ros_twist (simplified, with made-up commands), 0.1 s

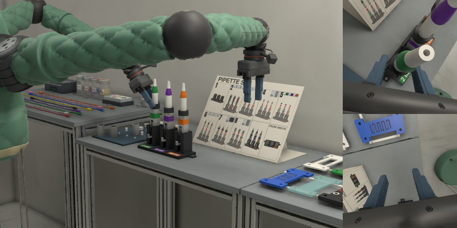R 731 -547 274, 0 0 -100, -100 -7 0, 46. L 750 -23 175, 29 -50 -82, -87 -50 0, 44. Camera -620 -1731 591, 64 74 -20, 76 -65 0

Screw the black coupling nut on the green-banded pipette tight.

right_twist: {linear: {x: 0.000, y: 0.000, z: 0.000}, angular: {x: 0.00, y: 0.00, z: 0.00}}
right_gripper: {position: 0.046}
left_twist: {linear: {x: -0.002, y: -0.001, z: 0.000}, angular: {x: -0.01, y: 0.03, z: 0.30}}
left_gripper: {position: 0.052}
